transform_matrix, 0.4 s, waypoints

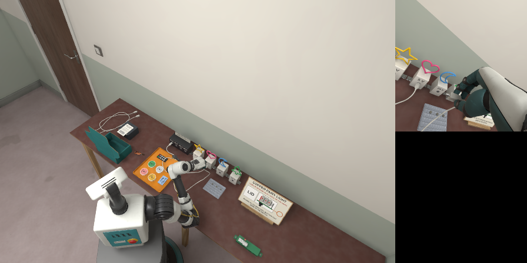R 359 -422 273, 11 -31 -94, 54 -78 32, 5, tips 14 37 124, 24 57 126, 5 57 125, -10 43 56, -22 42 51. Base. Camera -482 -241 1617, 64 -11 -76, -12 -99 4
matrix: 0.837 0.536 0.111 0.359 0.542 -0.781 -0.311 -0.422 -0.080 0.321 -0.944 0.273; gripper: 0.005; thumb: 0.014 0.037 0.124; index: 0.024 0.057 0.126; middle: 0.005 0.057 0.125; ring: -0.010 0.043 0.056; little: -0.022 0.042 0.051
base: 0.000 0.000 0.000

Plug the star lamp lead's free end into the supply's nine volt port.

matrix: 0.977 0.136 0.164 0.330 0.202 -0.838 -0.507 -0.415 0.069 0.528 -0.846 0.343; gripper: 0.000; thumb: 0.018 0.063 0.113; index: 0.021 0.042 0.120; middle: 0.005 0.045 0.119
